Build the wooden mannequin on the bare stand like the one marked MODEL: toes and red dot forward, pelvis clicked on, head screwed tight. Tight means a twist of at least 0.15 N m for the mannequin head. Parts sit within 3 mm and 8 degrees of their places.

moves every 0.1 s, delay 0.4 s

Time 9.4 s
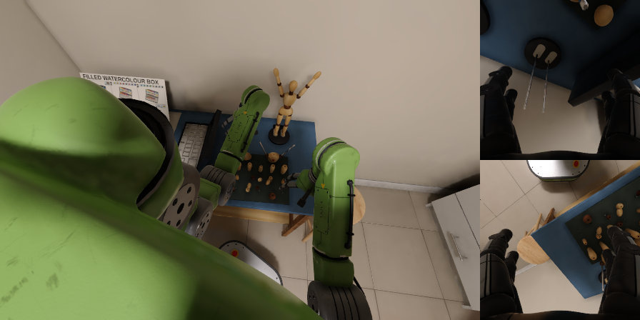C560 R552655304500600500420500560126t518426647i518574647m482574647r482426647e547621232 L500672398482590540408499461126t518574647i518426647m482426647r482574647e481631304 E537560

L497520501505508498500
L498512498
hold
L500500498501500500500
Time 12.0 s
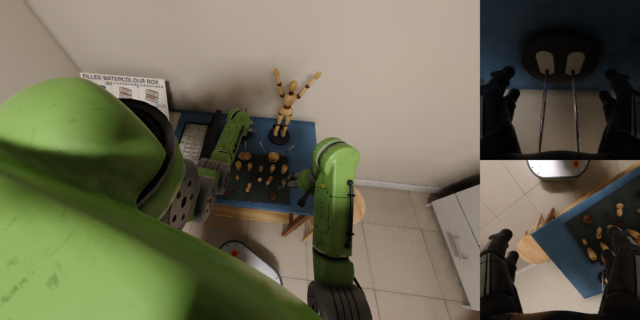C560 R552655304500600500420500560126t518426647i518574647m482574647r482426647e547621232 L501705419507583555401500512123t518570647i518431647m482431647r482569647e478633312 E537560

L500499498
Lt500496500i500501499m500501499r500499499
Lt500494500i500504499m500504499r500496499
hold
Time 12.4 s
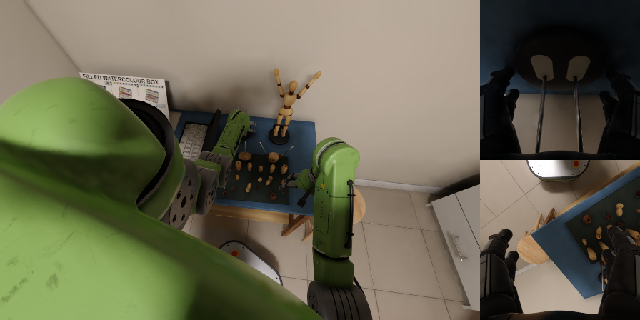C560 R552655304500600500420500560126t518426647i518574647m482574647r482426647e547620232 L502708422507583555401500512126t518571646i518429647m482429647r482571647e479631316 E537560

Lt500497500i500505500m500505500r500495500
Lt500498500i500505500m500505500r500495500
Lt500498500i500505500m500505500r500495500
Lt500503500i500501500m500505500r500495500
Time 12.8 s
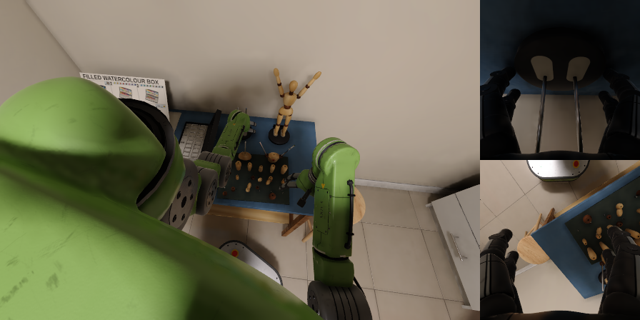C560 R552655304500600500420500560126t518426647i518574647m482574647r482426647e547621232 L502708422507583555401500512117t518565647i518433647m482433647r482567647e479631316 E537560

Lm500505500r500495500
Lm500505500r500495500
Lm500505500r500495500
Lm500505500r500495500
Lm500505500r500495500
Lm500505500r500495500
